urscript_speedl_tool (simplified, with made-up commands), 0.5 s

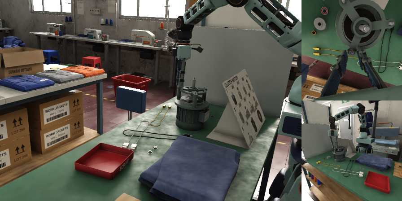R 160 309 1274, 0 100 0, 11 0 -99, 28. Base. Camera 520, 1 31 95, 100 -5 0

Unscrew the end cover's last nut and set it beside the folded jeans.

speedl(in_tool([-0.001, 0.000, 0.001, 0.00, -0.01, 1.08]), a=5)
rq_move(255)
set_base([0.000, 0.000, 0.000])
